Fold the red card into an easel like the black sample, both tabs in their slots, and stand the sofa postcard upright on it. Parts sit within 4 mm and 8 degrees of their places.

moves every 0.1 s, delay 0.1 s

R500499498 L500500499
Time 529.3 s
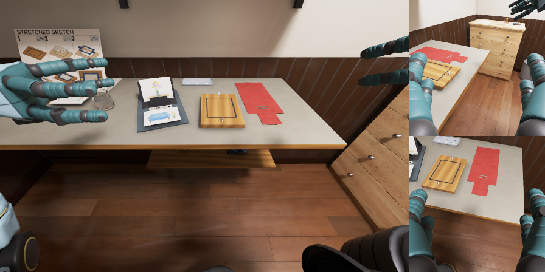C543 R575517305484550585598494521112t519434631i519566631m481566631r481434631e623550234 L459526305593507536536497407112t519566631i519434631m481434631r481566631e405593256 E483543

hold
hold
L500499498
R499500499
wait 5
R500497498 L499497499
R500491498e500492500 L499492499e500492500
R500483498e500484500 L499483499e500484500
R500474499e500475500 L500474498e500475500
R500467498e500468502 L500467498e499469502
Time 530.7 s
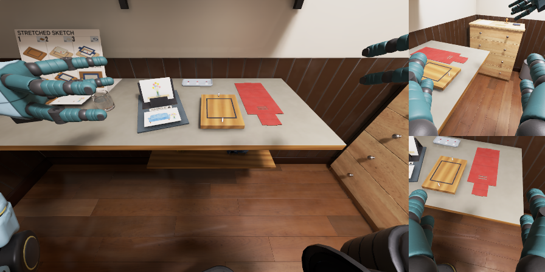C543 R575516305484550585597494522112t519434631i519566631m481566631r481434631e623549234 L458526305593507536536497407112t519566631i519434631m481434631r481566631e405591256 E483543

R500466499e500467502 L500466498e499468502
R499468499e500469502 L499469499e500470501
R499470499e500471500 L499471499e500471500
R499471498e500472500 L500471498e500472500
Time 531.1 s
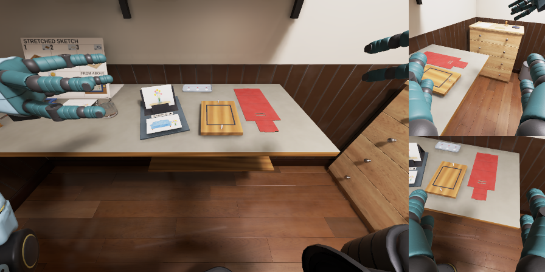C543 R575515305484550585597494522112t519434631i519566631m481566631r481434631e623548235 L458525305593507536536497407112t519566631i519434631m481434631r481566631e405590257 E483543

R500472498e500473500 L500471498e500472500
R500471498e500473500 L500471498e500472500
R500473499e500473500 L500473499e500473499
R500477499e500477497 L500477499e501477497
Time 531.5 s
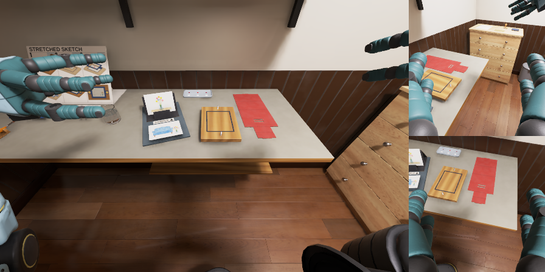C543 R575515305484550585598494522112t519434631i519566631m481566631r481434631e623548235 L458524305593507536536497407112t519566631i519434631m481434631r481566631e405590257 E483543

R500485498e500485497 Le501485496
L499493498
R499497498
hold
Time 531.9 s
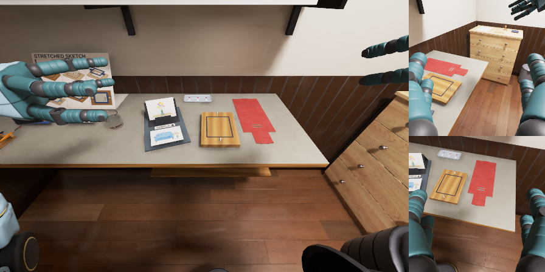C543 R575517305484550585598494521112t519434631i519566631m481566631r481434631e623550234 L458526305593507536536497407112t519566631i519434631m481434631r481566631e405593256 E483543

hold
hold
hold
R498498504500496500500t500508500i500492500m500492500r500508500 L508500496493501501500t500492500i500509500m500509500r500491500
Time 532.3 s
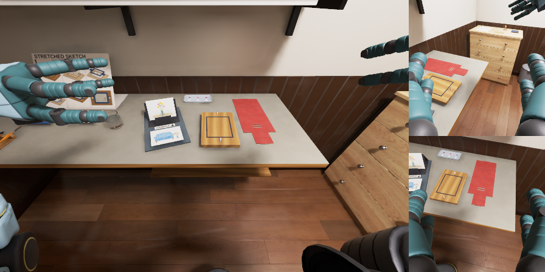C543 R575517305484550585598494521112t519434631i519566631m481566631r481434631e623550234 L458526305593507536536497407112t519566631i519434631m481434631r481566631e405593256 E483543

R495497511499491499500t500512500i500488500m500488500r500512500 L517502494485501502500t500488500i500512500m500512500r500488500
R493496516498488499500t500511500i500489500m500489500r500511500 L524504493478501502500t500489500i500511500m500511500r500489500
R492496519498487499500t500511499i500490499m500490499r500510499 L527506493476501502500t500489500i500511500m500511500r500489500
R491498519498486499500t500511500i500489500m500489500r500511500 L526506492476500503500t500489499i500511500m500511500r500489500
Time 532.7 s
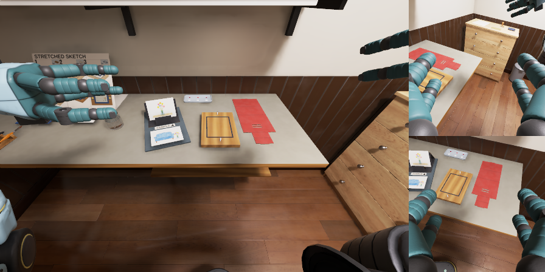C543 R573516310475552582595494532088t519448631i519553631m481553631r481447631e624549240 L465528304593516533535480409089t519552631i519447631m481447631r481553631e404589258 E483543

R490498519498486499500t500511500i500489500m500489500r500511500 L524507491476500504500t500489494i500511496m500511496r500489496
R489498519498486499500t500512500i500488500m500488500r500512500 L523508490476499504500t500488487i500511490m500511490r500489490
R488499520498486499500t500512500i500489500m500489500r500511500 L522509490476498504500t500484483i500516484m500516484r500484484
R486500521498487498500t500512500i500489500m500489500r500511500 L520510491476496504500t500487486i500515484m500515484r500485484
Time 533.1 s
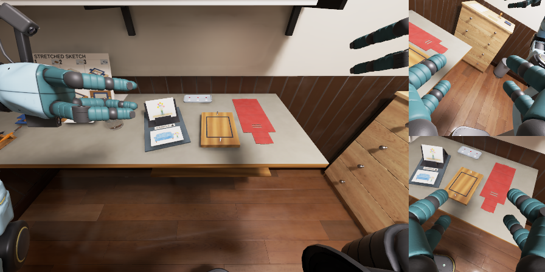C543 R570516316464554576588494547060t519463631i519540631m481540631r481460631e624548247 L473531301592528527537457418056t519535619i519462623m481462623r481538623e402585260 E483543

R485501521498487498500t500511500i500488500m500488500r500512500 L519511491476495505500t500490490i500511487m500511487r500489487e501487508
R484502521498487498500t500505500i500489500m500489500r500511500 L518511492476494505500t500492495i500508491m500508491r500492491
R484502521499486499500t500504500i500495500m500495500r500505500 L517512492477494506500i500508495m500508495r500492495
R483503521499486499500i500498499m500498499r500502499 L516513492477492506500i500503498m500503498r500497498
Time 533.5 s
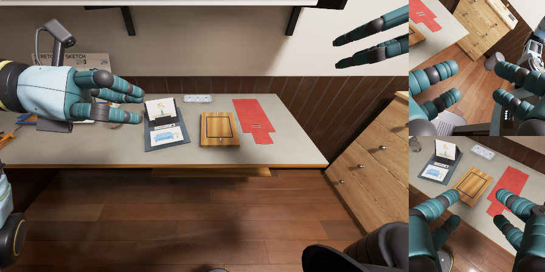C543 R565517324454557568580494560039t519473631i519528632m481528632r481472632e624547257 L479535299589540524545439434031t519523609i519476610m481476610r481524610e403580263 E483543

R481504521498486498500t500506499i500493498m500493498r500507498 L514513492478491506500t500497499i500504499m500504499r500496499
R479506521498487498500t500501500i500499500m500499500r500501500 L513513492478490506500t500498499i500502499m500502499r500498499
R478506521498487498500i500499500m500499500r500501500 L512514492479490506500t500496498i500506497m500506497r500494497
R477507521498487498500 L511515492479489506500t500499500i500502499m500502499r500498499
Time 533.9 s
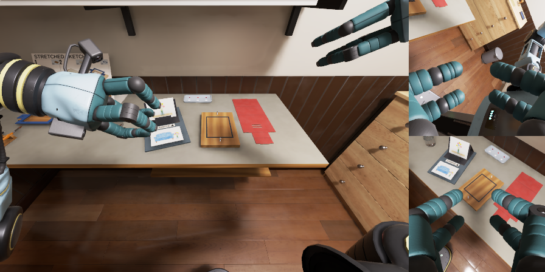C543 R558519331445560559570494571033t519476631i519525631m481525631r481475631e621548270 L484540296583551521555429456024t519519608i519480608m481480608r481520608e402576264 E483543

R476508520498486497500 L510515492480488506500t500497499i500504498m500504498r500496498
R475509519498487497500 L509515493480487507500t500501502i500499502m500499502r500501502
R473510519499487497500 L507515494481487507500t500501501
R472511518499487497500 L506516494481486507500
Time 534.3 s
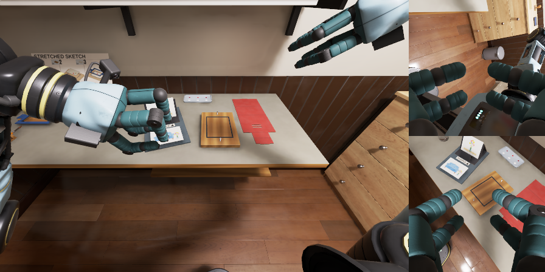C543 R550522337439563548558494581034t519475631i519525631m481525631r481475631e615552284 L487545294576562520565426481022t519519609i519481609m481481609r481519609e402572266 E483543

R472511518499487497500 L505516494482485507500t500501500
R471512517498487497500 L504516494483484507500
R469513516498486497500 L503516494484483507500
R468515515498486497500 L502516495484483506500
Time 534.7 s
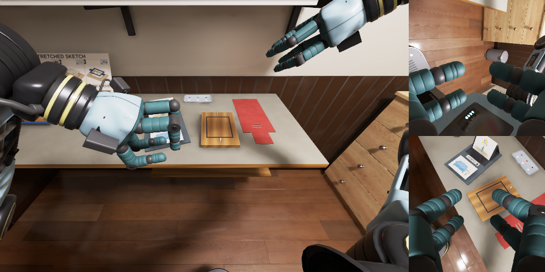C543 R541526343435566537544494589034t519475631i519525631m481525631r481475631e608553294 L489551293568571519571430508023t519520609i519480609m481480609r481520609e403568267 E483543

R467515514499487497500 L502516495484482506500
R467516512499487497500 L500516496485482507500
R466517511499487496500 L499516496486481507500
R466517510499487496500 L498516496487481507500e502494503
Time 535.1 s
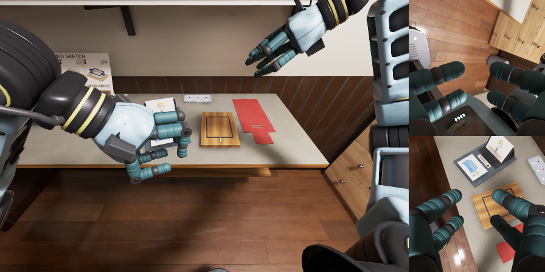C543 R531531348432569526530494595034t519475631i519525631m481525631r481475631e600555302 L489556292558579519572439534023t519520609i519480609m481480609r481520609e403565268 E483543

R465518508499487496500 L498516496487480507500e504495504
R465518507499488496500 L497515496488480506500
R465518505499488497500 L495515497489479506500e499488500
R465519504499488496500 L494515497489479506500e494482497
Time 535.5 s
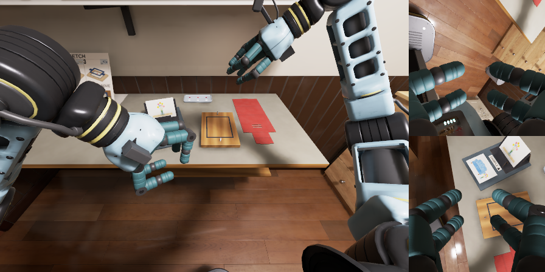C543 R520537350433572515516495599034t519475631i519525631m481525631r481475631e592556308 L488562291548586519565451558023t519520609i519480609m481480609r481520609e404563268 E483543

R464519503499487496500 L493515498490478506500e494483497
R465520502500488496500 L493514498490478506500e495486498
R465520501500488496500 L492514498491478506500
R466520499500488497500 L491513498492477506500e496486498
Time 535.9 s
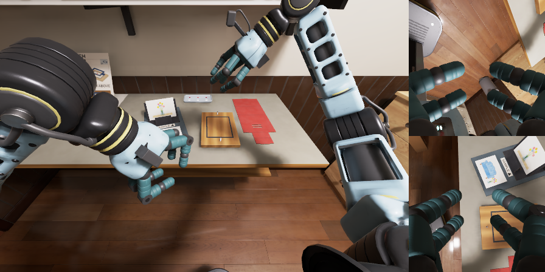C543 R508544351435576505502495600034t519475631i519525631m481525631r481475631e584557312 L486567291537591519551462577023t519520609i519480609m481480609r481520609e402558268 E483543

R466520497500488496500 L491514498493477506500e495483496
R466520496500488496500 L490513499494477506500e495483496
R466521495500488496500 L489513499494477506500
R466521494500488496500 L489512499495477506500
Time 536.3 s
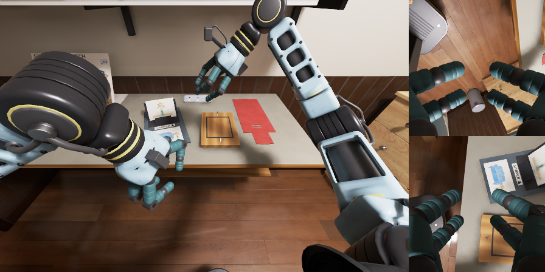C543 R498551351438578495488496599034t519475631i519525631m481525631r481475631e575558315 L483572291526594520532472591023t519520609i519480609m481480609r481520609e401553267 E483543

R466521493500488496500 L488511499495476505500e496482495
R467522492501488496500 L488511499496476505500
R468522491501488496500 L487511499496476505500
R468522489501488496500 L486510499497476505500
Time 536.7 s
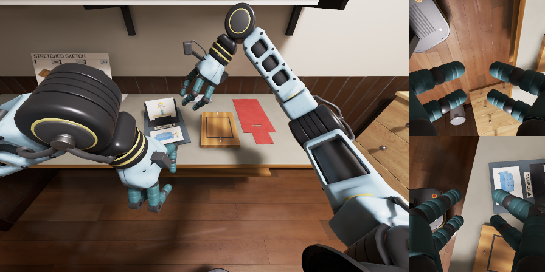C543 R487559348443581487474497596034t519475631i519525631m481525631r481475631e567559317 L478576291515597521507478597023t519520609i519480609m481480609r481520609e400548265 E483543

R469522488500488496500 L486510500498476505500e498488496
R469522487501488496500 L486509500499476505500e497482494
R469522486501488496500 L486509500499476505500
R470522485501488496500 L485508499500476505500
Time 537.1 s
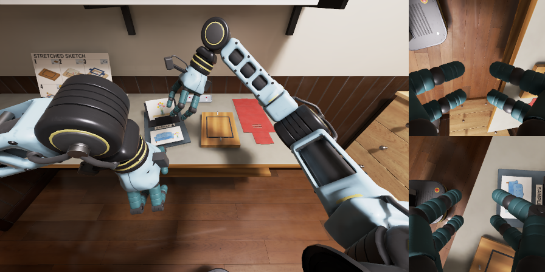C543 R477566345449584480461498592034t519475631i519525631m481525631r481475631e558560317 L474579291503598521482480596023t519520609i519480609m481480609r481520609e400544264 E483543

R470522484501487496500 L484508499500476505500e498487495
R471522483501487496500 L484507499501476505500e499483494
R472522482502487496500 L484507500502476504500e498484493
R473522481502488496500 L484506499502476504500
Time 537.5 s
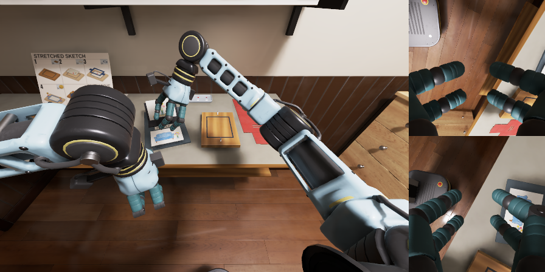C543 R468573339457586474448499585034t519475631i519525631m481525631r481475631e549561317 L468581292492597521458478588023t519520609i519480609m481480609r481520609e399539262 E483543

R475521482502488496500 L484506500502477504500e498490495
R482515486 L488504499501483503500e500490496
R490508492 Le500494498
hold
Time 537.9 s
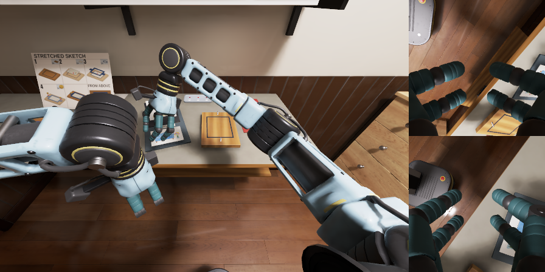C543 R461579335463588471439500579034t519475631i519525631m481525631r481475631e543561316 L464583292485597520441475577023t519520609i519480609m481480609r481520609e399536261 E483543

hold
R501500499
hold
hold
hold
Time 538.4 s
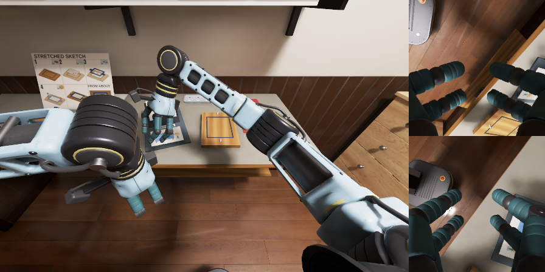C543 R461579335463588471439500579034t519475631i519525631m481525631r481475631e542561316 L464583292484597520441474577023t519520609i519480609m481480609r481520609e399536261 E483543

R501499498
hold
L501499498
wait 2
L501500499
hold
B502498497
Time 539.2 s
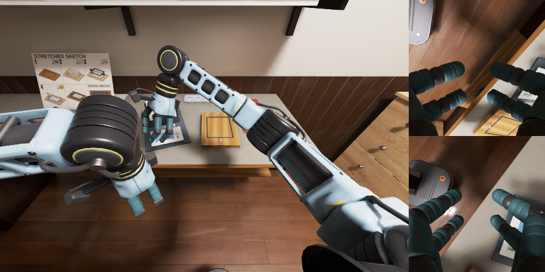C543 R461579335463588471439500579034t519475631i519525631m481525631r481475631e543561316 L464583291484597520441474577023t519520609i519480609m481480609r481520609e399536261 E483543

B508494490
B516487479
B525480467
R504501503 B533472456
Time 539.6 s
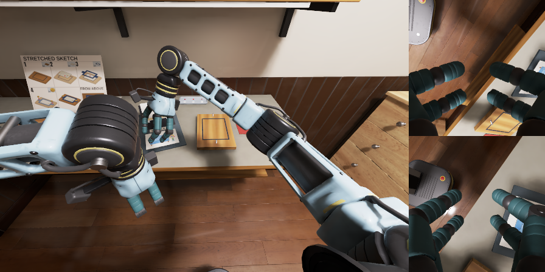C542 R461579335463588471439500579034t519475631i519525631m481525631r481475631e544562318 L464583292485597521441474577023t519520609i519480609m481480609r481520609e400536263 E483543

B540466447
B545461440
B548458434
B551455430
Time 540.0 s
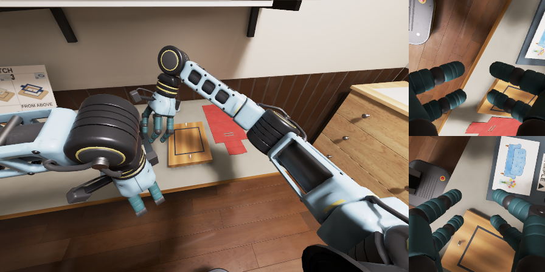C543 R461580335463588471439500579034t519475631i519525631m481525631r481475631e543562316 L464584292485597520441475577023t519520609i519480609m481480609r481520609e400536261 E483543

B552453428
L502499499 B553453428
B551454430
B549457433
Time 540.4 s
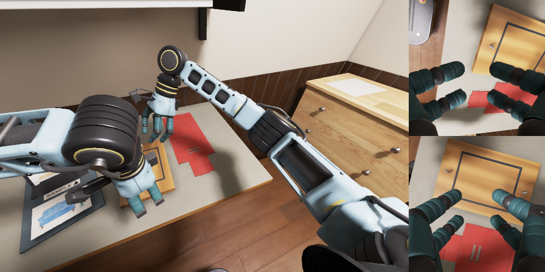C543 R461580334463588471439500579034t519475631i519525631m481525631r481475631e543561315 L464583291484597520441475577023t519520609i519480609m481480609r481520609e399536260 E483543

B544461439
B539467447
B533473456
B525479466
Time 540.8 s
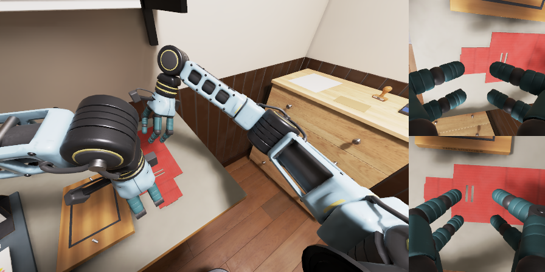C543 R461579334462588471439500579034t519475631i519525631m481525631r481475631e540562313 L464583291484597520441475577023t519520609i519480609m481480609r481520609e397536256 E482543

B517486478
B508493490
hold
hold
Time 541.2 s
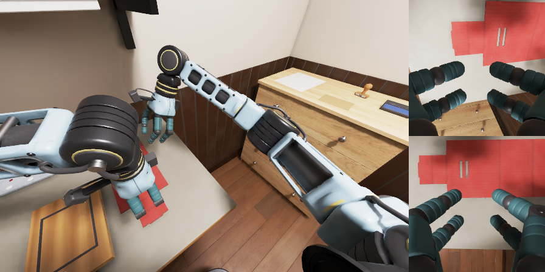C543 R461579334462588471439500579034t519475631i519525631m481525631r481475631e542562315 L464583291484597520441474577023t519520609i519480609m481480609r481520609e398536260 E482543

hold
hold
hold
hold
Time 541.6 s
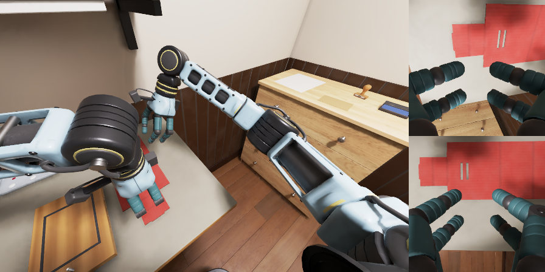C543 R461579334463588471439500579034t519475631i519525631m481525631r481475631e543562316 L464583292484597520441474577023t519520609i519480609m481480609r481520609e399536261 E483543

hold
hold
E506501
E526506
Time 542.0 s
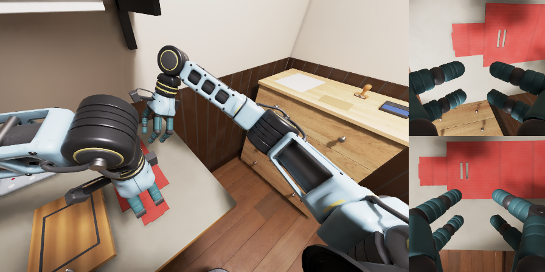C543 R461579335463588471439500579034t519475631i519525631m481525631r481475631e543562316 L464583292484597520441474577023t519520609i519480609m481480609r481520609e399536262 E483543

E558514
E588521
E603524
E597523
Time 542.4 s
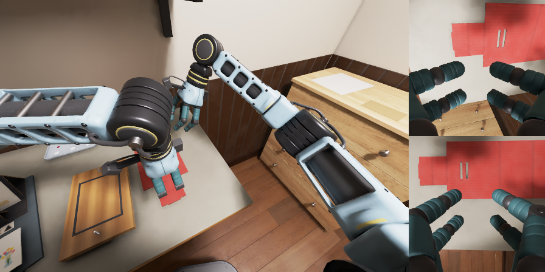C547 R493578342456588483464500593034t519475631i519525631m481525631r481475631e567560301 L484582300491597524466474590023t519520609i519480609m481480609r481520609e413535290 E499547

E570516
hold
hold
hold
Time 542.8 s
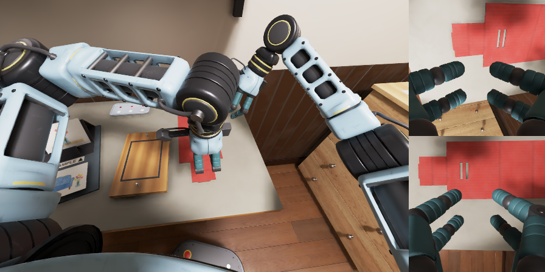C550 R521577342453588494487500599034t519475631i519525631m481525631r481475631e582559284 L502581303497597525488474596023t519520609i519480609m481480609r481520609e430533310 E513550

hold
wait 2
R493510501498497506500 L500509498498500500500
R487520504496494513500 L500519498496500500500
R482529508495493519500 L500526497494500499500
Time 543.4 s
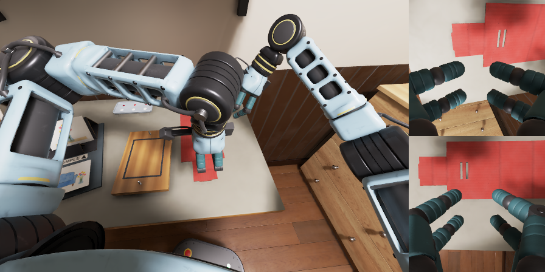C550 R520578342451587493487501599034t519475631i519525631m481525631r481475631e581561284 L502582303497597525488475596023t519520609i519480609m481480609r481520609e430535311 E513550

R481530511496494522500 L499526496493500499500
R483528514498498522500 L499521493492500499500
R486524517499501523500 L499515491492500499500
R491520520501504522500 L499516492494500499500
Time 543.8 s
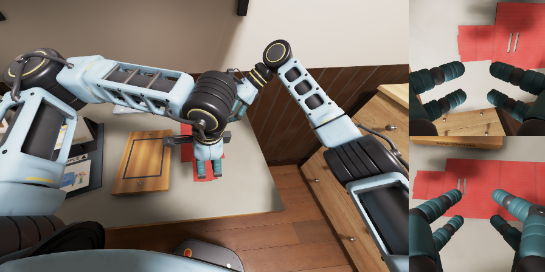C550 R514587345433573485480502598034t519475631i519525631m481525631r481475631e577568284 L502590301498599517488483598023t519520609i519480609m481480609r481520609e429539311 E513550

R495518522502506520500 L499521494
R496527519503506515500 L499527496
R494537513503505510500 L500527497499500500500
R490541505 L500524498
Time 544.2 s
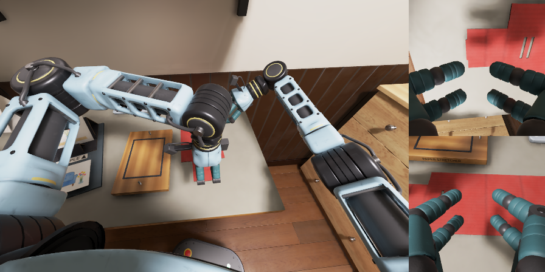C550 R512594353418557490486497599034t519475631i519525631m481525631r481475631e573573283 L502597300498599512488487598023t519520609i519480609m481480609r481520609e429544312 E513550

R486538500 L500519499
R486531498 L500516499
R487525497 L500514499
R492521497 L500513499
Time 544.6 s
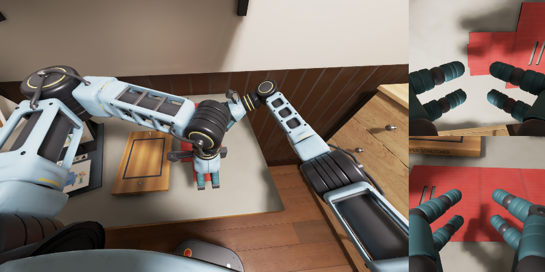C550 R507606354416554492487495599034t519475631i519525631m481525631r481475631e569577283 L502603300498599512488488599023t519520609i519480609m481480609r481520609e429547312 E513550

R496517497 L500513498
R499511498 L500509499
hold
Rr500499501
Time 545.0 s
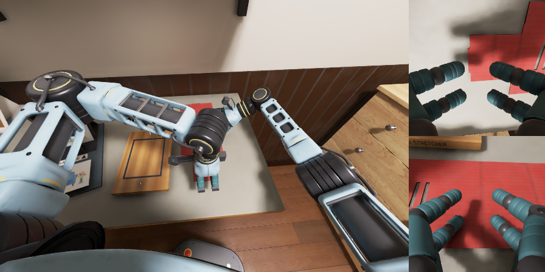C550 R506611354416554492487495599034t519475631i519525631m481525631r481476630e568578283 L502607300498599512488488599023t519520609i519480609m481480609r481520609e429548313 E513550

hold
Rr500497502
hold
Rr500497502
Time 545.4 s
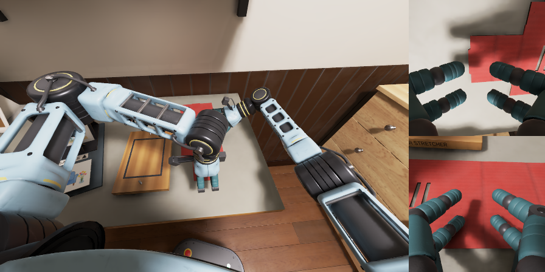C550 R506611354416554492488496599034t519475631i519525631m481525631r481476630e567578283 L502608300498599512488488599023t519520609i519480609m481480609r481520609e429548313 E513550

hold
Rr500496502 L501500501
hold
hold
Rr500495502 L500500500
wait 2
R500506500r500494502 L500514500508500501500
R500507500 L501528499514500501500
